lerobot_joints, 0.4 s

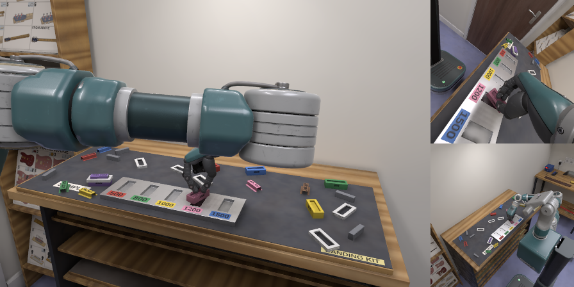R joints 79 77 -94 102 122 -64 -78, 428 -279 60, 0 0 -100, -1 100 0, 4, tips 15 37 123, 23 54 124, 6 57 124, -10 43 58, -22 41 53. Torso joints 711. Base. Camera -243 -544 456, 89 30 -36, 32 -95 1
{"j1.pos": 79.3, "j2.pos": 77.5, "j3.pos": -93.9, "j4.pos": 101.7, "j5.pos": 121.8, "j6.pos": -64.3, "j7.pos": -78.4, "grip.pos": 4, "thumb_x.pos": 15.1, "thumb_y.pos": 36.6, "thumb_z.pos": 122.5, "index_x.pos": 22.7, "index_y.pos": 54.3, "index_z.pos": 124.1, "middle_x.pos": 5.9, "middle_y.pos": 57.3, "middle_z.pos": 123.7, "ring_x.pos": -9.6, "ring_y.pos": 42.5, "ring_z.pos": 58.0, "little_x.pos": -21.8, "little_y.pos": 40.9, "little_z.pos": 52.8, "t1.pos": 711.3, "forward.pos": 0.0, "left.pos": 0.0, "turn_left.pos": 0.0}

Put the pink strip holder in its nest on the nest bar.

{"j1.pos": 79.5, "j2.pos": 79.5, "j3.pos": -93.3, "j4.pos": 104.1, "j5.pos": 120.2, "j6.pos": -60.3, "j7.pos": -70.7, "grip.pos": 42, "thumb_x.pos": 15.1, "thumb_y.pos": 19.3, "thumb_z.pos": 124.7, "index_x.pos": 23.9, "index_y.pos": 74.2, "index_z.pos": 125.3, "middle_x.pos": 5.9, "middle_y.pos": 74.0, "middle_z.pos": 124.9, "ring_x.pos": -9.8, "ring_y.pos": 41.8, "ring_z.pos": 63.3, "little_x.pos": -21.5, "little_y.pos": 39.8, "little_z.pos": 57.9, "t1.pos": 711.2, "forward.pos": 0.1, "left.pos": 0.0, "turn_left.pos": 0.0}
